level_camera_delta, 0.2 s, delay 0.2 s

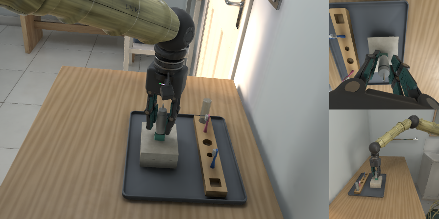R 40 479 641, -1 100 0, -96 -1 30, 33. Base. Camera 582, 6 57 82, 99 -10 0

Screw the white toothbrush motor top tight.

R500500501500489500485
